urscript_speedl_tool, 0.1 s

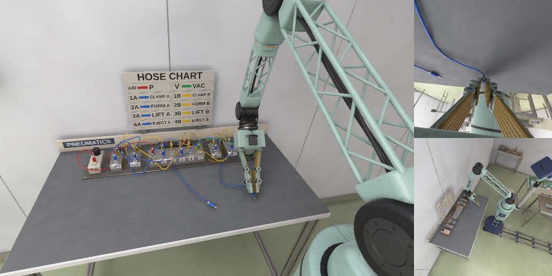R 228 678 650, 8 68 -73, 99 1 11, 12. Base. Camera 721, 3 56 83, 100 -5 0

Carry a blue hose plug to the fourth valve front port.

speedl(in_tool([-0.080, -0.019, -0.107, 0.18, 0.60, 0.06]), a=5)
rq_move(254)
set_base([0.000, 0.000, 0.00])
